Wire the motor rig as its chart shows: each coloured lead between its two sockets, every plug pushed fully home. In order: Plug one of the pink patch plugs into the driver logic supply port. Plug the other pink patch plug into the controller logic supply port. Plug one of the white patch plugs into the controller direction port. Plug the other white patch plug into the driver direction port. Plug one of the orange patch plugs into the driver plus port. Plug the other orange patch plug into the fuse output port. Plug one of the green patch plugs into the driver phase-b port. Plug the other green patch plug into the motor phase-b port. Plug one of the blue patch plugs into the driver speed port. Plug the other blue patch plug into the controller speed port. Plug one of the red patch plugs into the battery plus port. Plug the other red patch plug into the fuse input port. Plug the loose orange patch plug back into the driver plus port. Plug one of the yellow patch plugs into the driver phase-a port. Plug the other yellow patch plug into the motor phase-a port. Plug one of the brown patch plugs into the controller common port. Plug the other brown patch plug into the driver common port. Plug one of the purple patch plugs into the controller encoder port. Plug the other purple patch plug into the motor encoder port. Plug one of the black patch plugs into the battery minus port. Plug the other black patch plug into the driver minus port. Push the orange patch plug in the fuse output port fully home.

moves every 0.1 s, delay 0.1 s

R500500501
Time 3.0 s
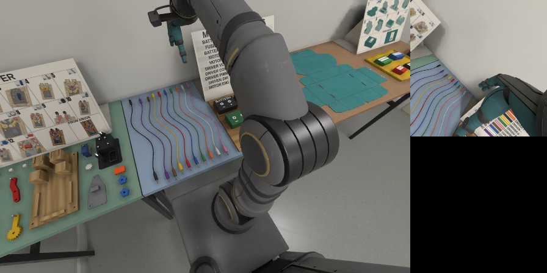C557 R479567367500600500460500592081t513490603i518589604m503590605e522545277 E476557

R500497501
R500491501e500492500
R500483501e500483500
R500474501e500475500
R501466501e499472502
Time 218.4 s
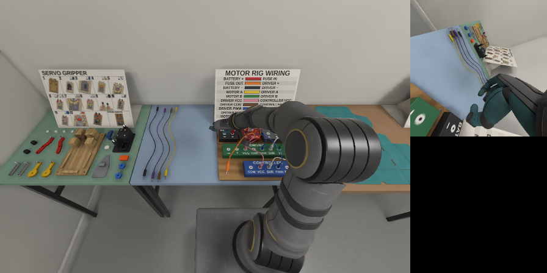C552 R518636366504593537403496522012t514522591i514556592m505536563e545545283 E500552

hold
hold
hold
hold
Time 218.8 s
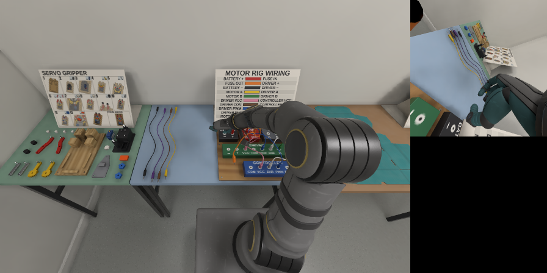C552 R518636366504593537403496522012t514522591i514556592m505536563e545545283 E500552

hold
hold
hold
hold
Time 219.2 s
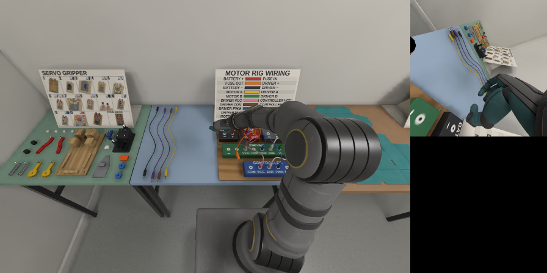C552 R518636366504593537403496522012t514522591i514556592m505536563e545545283 E500552

hold
hold
hold
hold
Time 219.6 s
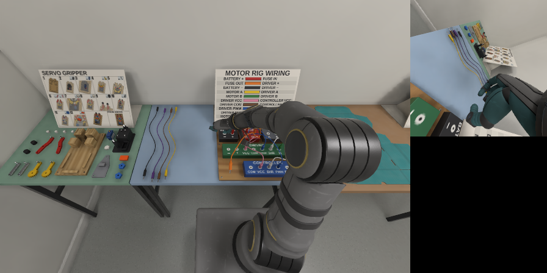C552 R518636366504593537403496522012t514522591i514556592m505536563e545545283 E500552

hold
hold
hold
hold
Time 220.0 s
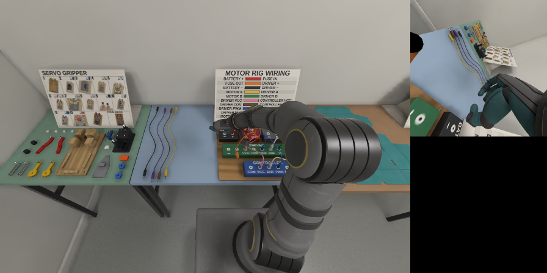C552 R518636366504593537403496522012t514522591i514556592m505536563e545545283 E500552

hold
hold
hold
hold
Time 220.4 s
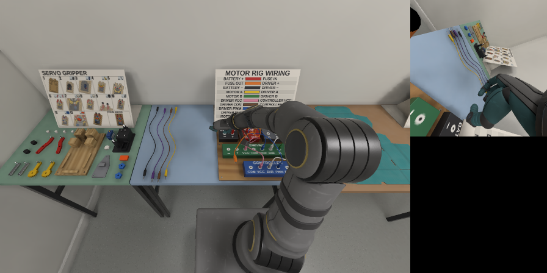C552 R518636366504593537403496522012t514522591i514556592m505536563e545545283 E500552

hold
hold
hold
hold
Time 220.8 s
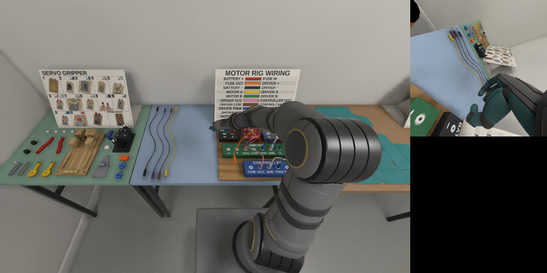C552 R518636366504593537403496522012t514522591i514556592m505536563e545545283 E500552

hold
hold
hold
hold
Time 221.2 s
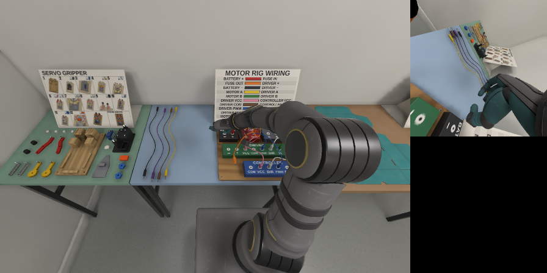C552 R518636366504593537403496522012t514522591i514556592m505536563e545545283 E500552

R490501504500499501500
R479503509500497501500
R463507514500494500500
R454510516500491500500
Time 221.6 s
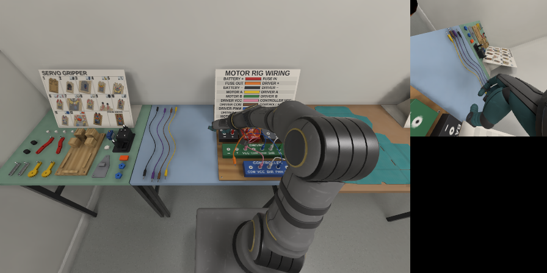C552 R516636367503593537402495521012t514522591i514556592m505536563e544546284 E500552

R453511515500489500500
R457511512500489500500
R463510510500490500500
R465510509500490500500
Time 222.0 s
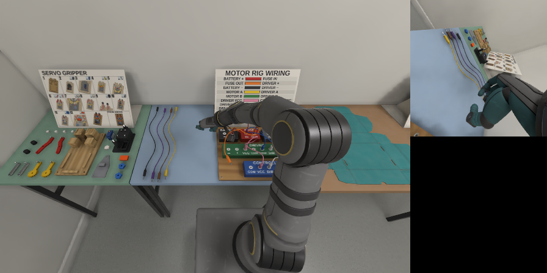C552 R502639371500593537401495511012t514522591i514556592m505536563e543550293 E500552

R467511509500490500500
R466511509500489500500
R467512509500489500500
R465513510500489500500
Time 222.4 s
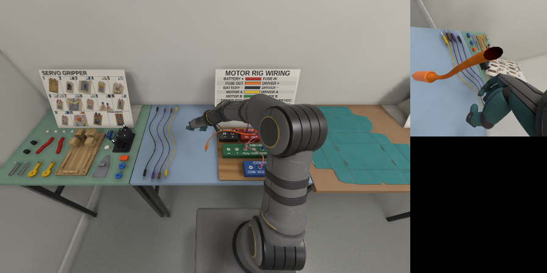C552 R490643375496593536400496499012t514522591i514556592m505536563e539555301 E500552

R459517510500486500500
R451522510501482500500
R448526509502480501500
R450529506503479501500
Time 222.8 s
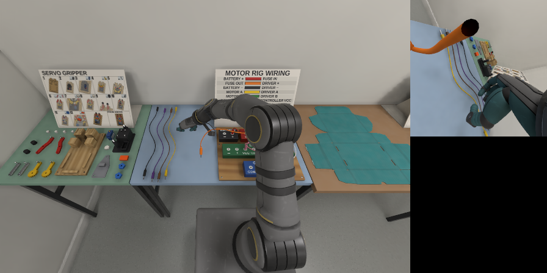C552 R479648377491593535401496486012t514522591i514556592m505536563e535561308 E500552

R457528503505480502500
R465526502507481503500
R476520502512483505500e501526516
R486516503516486507500
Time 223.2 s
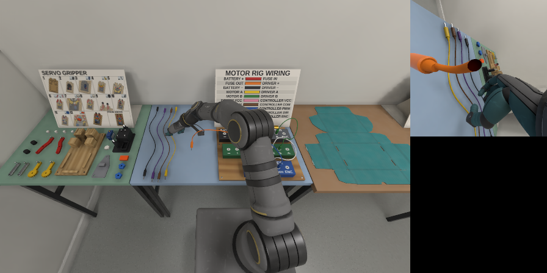C552 R463658379480591537408496462012t514522591i514556592m505536563e528575317 E500552

R495510505519489510500
R500507506521491512500
R504506505522492513500
R506505505522492513500
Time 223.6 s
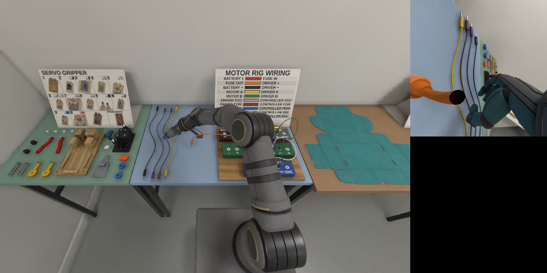C552 R460661381466580550414495449012t514522591i514556592m505536563e536579321 E500552

R507504505522494514500
R508503507522497514500
R508502507521499514500
R508500507520500512500e543538505
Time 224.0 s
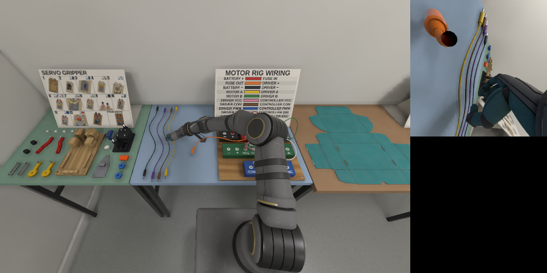C552 R461662383454563562418496443012t514522591i514556592m505536563e545584323 E500552

R506499505515500509500
hold
hold
hold
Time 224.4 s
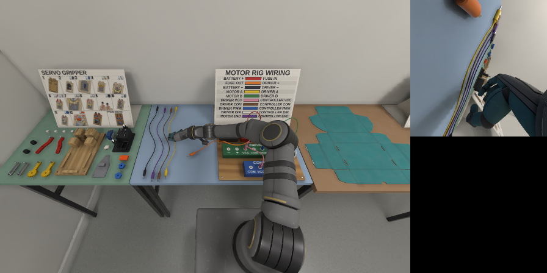C552 R462661385448545572418497443012t514522591i514556592m505536563e557594324 E500552

hold
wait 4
R502499501
hold
hold
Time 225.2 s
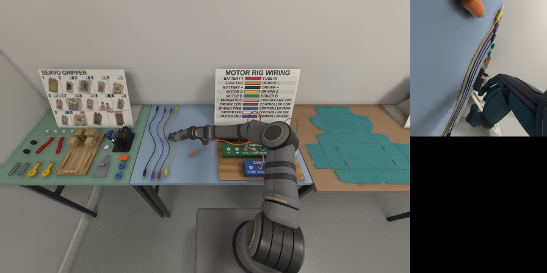C552 R463661385448545573418497443012t514522591i514556592m505536563e557595324 E500552

hold
hold
R497499504
R493498509
R489493514
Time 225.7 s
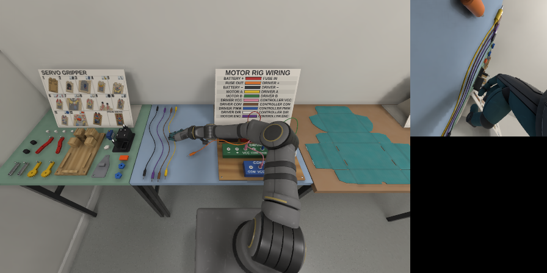C552 R462661386448545573418497443012t514522591i514556592m505536563e556595325 E500552

R488487517499500500500
R490476516496500497500
R492465512492500495500
R495456507488500492500
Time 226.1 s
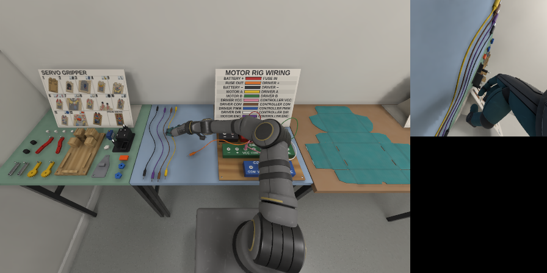C552 R459656391448548571418497443012t514522591i514556592m505536563e548590325 E500552

R498453502487500491500
R500463500490500492500
R501477499494501495500
hold
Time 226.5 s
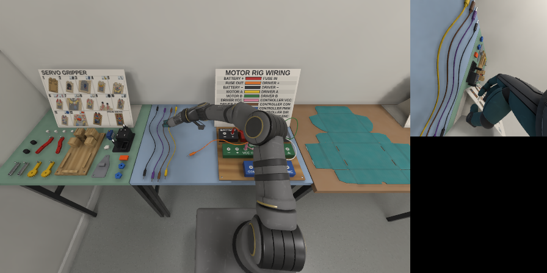C552 R458644391453560565418497443012t514522591i514556592m505536563e540578320 E500552

hold
hold
hold
R505501496
R510503490499501501500
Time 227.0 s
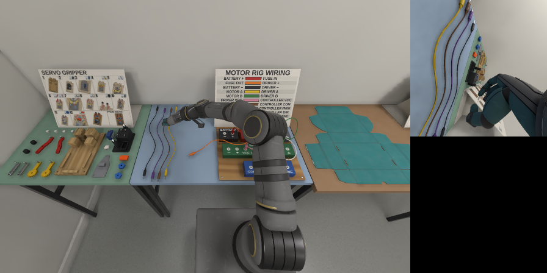C552 R458644391454561564418497444012t514522591i514556592m505536563e540577320 E500552

R518505482493507502500
R524506476485514504500e527486491
R527506474478521506500
R527505474474525508500
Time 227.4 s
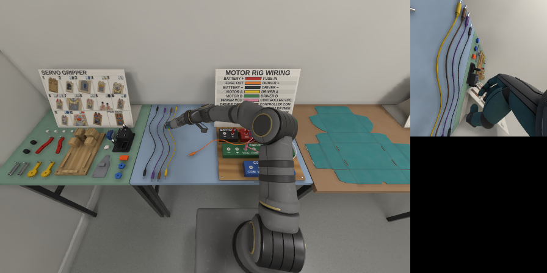C552 R465645385459567562412488454012t514522591i514556592m505536563e547573317 E500552

R525504476471527508500
R524503478470528508500
R523502480470529508500
R523501481470529508500
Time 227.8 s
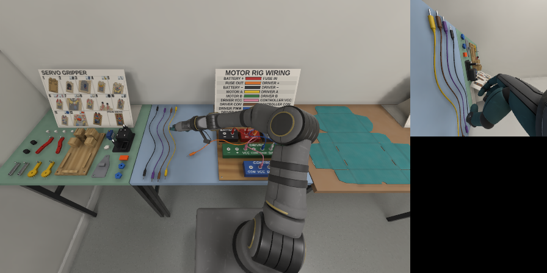C552 R471647378468579552405472484012t514522591i514556592m505536563e553569314 E500552

R523499481470529508500e517487484
R522498482470529508500e514486483
R522497482470529509500
R522497482471529509500
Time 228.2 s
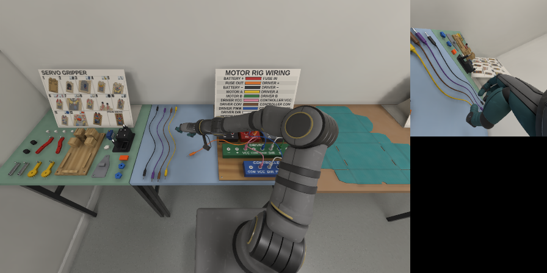C552 R479647371474592530411465529012t514522591i514556592m505536563e559564308 E500552

R523498482471529509500
R523501482470529508500e508487483
R521507483470528508500
R519514484470528508500
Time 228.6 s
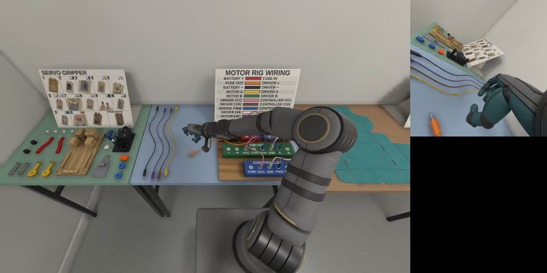C552 R486647365472596508429473565012t514522591i514556592m505536563e562560302 E500552

R514524486470529508500
R509532488471528508500
R503539492476524507500
R499543495482518505500
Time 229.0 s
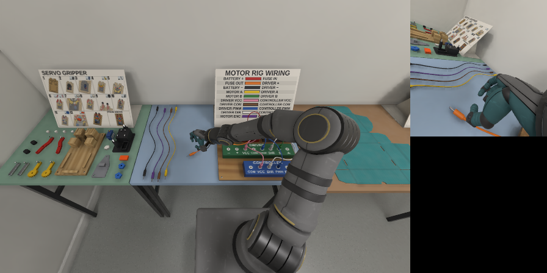C552 R489654360464593490450490586012t514522591i514556592m505536563e561560303 E500552

R498538498489512503500
R498530499
R499518500
hold
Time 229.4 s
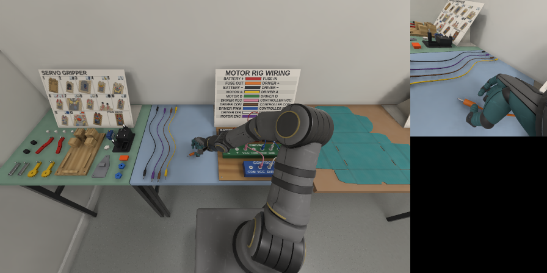C552 R488666359459590484463500593012t514522591i514556592m505536563e553563308 E500552

hold
hold
hold
R498504500499496502500
R496509500497492504500
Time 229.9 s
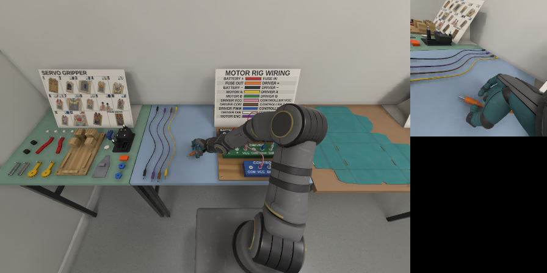C552 R488667359459590484463500593012t514522591i514556592m505536563e551564310 E500552

R494514499496489505500
R494514501497489506500
R496510503499493505500
R499507504
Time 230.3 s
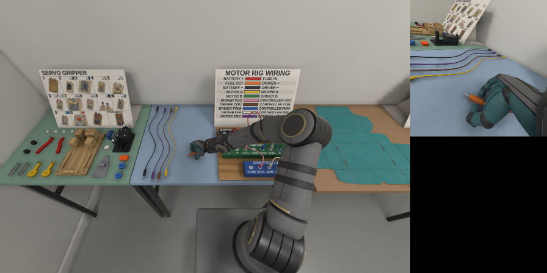C552 R486671358457587476454502589012t514522591i514556592m505536563e563574314 E500552

hold
hold
hold
Ri500501500
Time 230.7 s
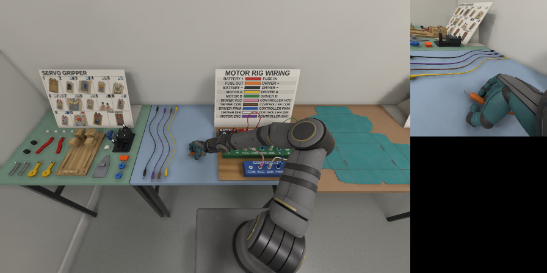C552 R486672359455586476451500587012t515522591i514556591m506536562e570582315 E500552

Rt499501500m499500501
hold
Ri500501501
Rt498501500
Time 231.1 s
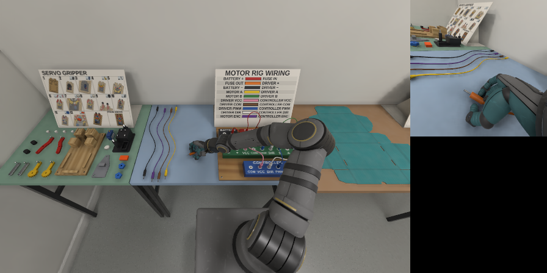C552 R486673359455586476452500587012t515522590i515556591m505536562e570582315 E500552

R500502500t499503500i500498501
Rt499505500i500496500
Ri500495500m501500500
Rt500503500i500495500
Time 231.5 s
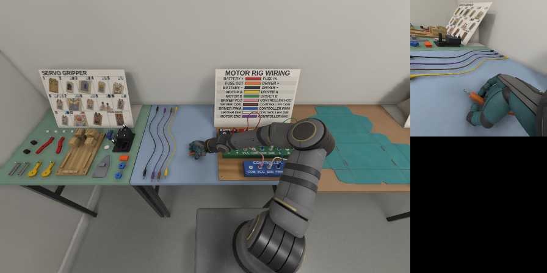C552 R486672359455586476452500587009t515524590i515555591m505536562e570582315 E500552

Ri501495500
Rt499501500i500496500
Rt499502500i500496500
Rt499500500i500500501
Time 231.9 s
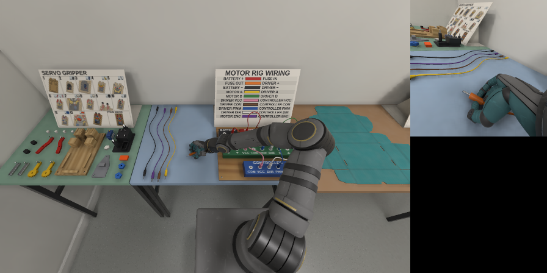C552 R486673359455586476452500587004t515527590i515550591m506536562e570582315 E500552

Rt500501499i501498499
Rt500505498i501495497m500500498
Rt500508497i501492496m500500497
R500497500t500507497
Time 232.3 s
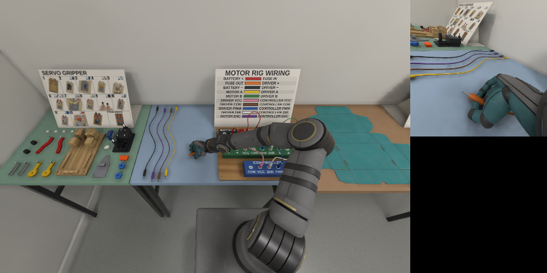C552 R486673359455586476452500587002t515527590i516548591m506536562e570582315 E500552

R500492500t500508497i501492497m500500497
R500483500t500507497i501494497m500500497
R500477500t501504499i501496499
R501481499t501503499i501497499m500500497
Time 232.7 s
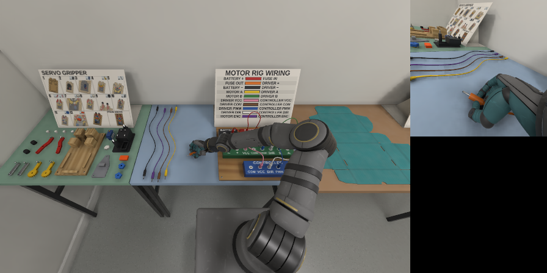C552 R486671359455586475452500587001t515528590i515547591m506536558e572583314 E500552

hold
Rt500503499m500500497
R500498500m500501498
hold
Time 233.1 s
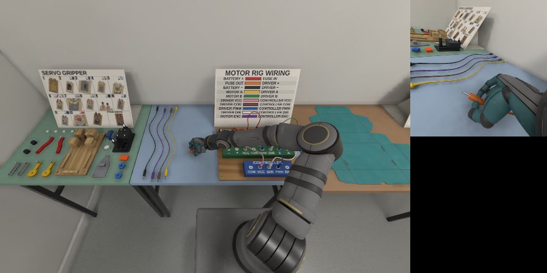C552 R486666359456586475452500587002t515528590i516548592m506536555e575583313 E500552

hold
R500487500t500505498i500496497
R500472500500500499500t501507497i501493496
R501451500502502492500t501508496i501492495
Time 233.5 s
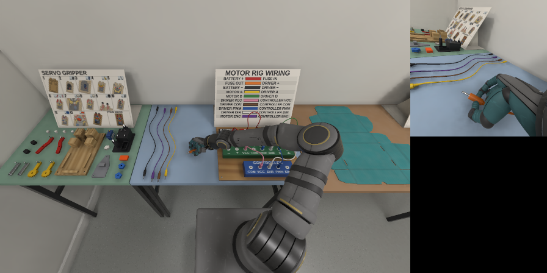C552 R486665359455586475452500588002t515528590i516547591m506537554e577583311 E500552

R502438500505504483500t501509496m500501499
R506433499509507474500t502511495i502490494e463424463
R511435498511509467500t502512494i503489493e455428456
R519442498512510463500t502514493i503487492e454439454
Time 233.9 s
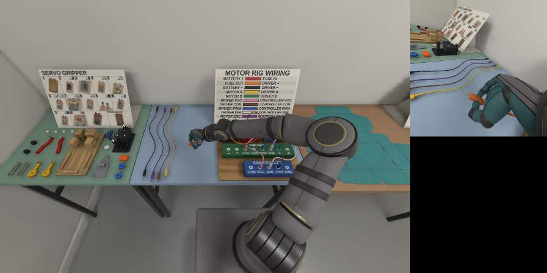C552 R487647359470594482456503590001t515529590i516547591m506538553e568563302 E500552

R526449499512511461500t502515492i503486491e455452456
R534458499513511460500t502517490i504484489e457462460
R540467499513511460500e459472465
R544475499513511460500i504483489e462480472
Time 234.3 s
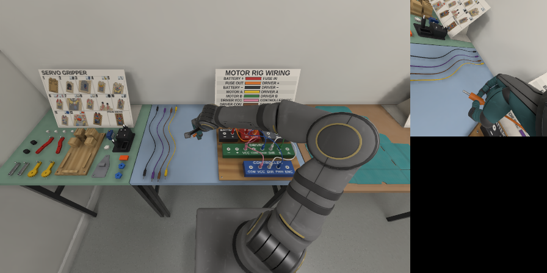C552 R497632360509599496469506595001t515529589i516547591m506538553e555549289 E500552

R547480500512511459500t502517491e468488482
R549485501513511459500e475494494
R551489501513511459500e482500505
R554495501513511460500e489506517
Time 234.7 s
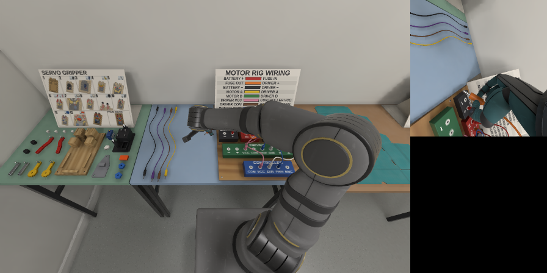C552 R512625360550586506482504598001t515529590i516547591m506538553e547546285 E500552

R556501501513511460500
R559511502513511460500
R559521502513510461500
R548536501510508469500
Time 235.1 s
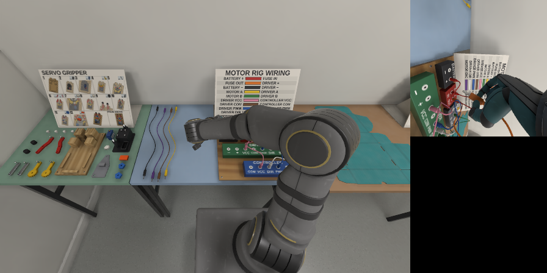C552 R528625360578562508493497600001t515529590i516547591m506538553e545548290 E500552

R535547501507505478500
R520547500
R510539500e498531533
R504525499
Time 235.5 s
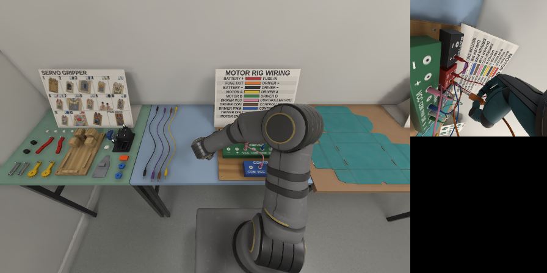C552 R542636360593537506498489599001t515529590i516547591m506538553e544559306 E500552

R502513500500500499500
Rt502513493i503486491
Rt501509496i502490494m500500499
Rt502507497i502492495
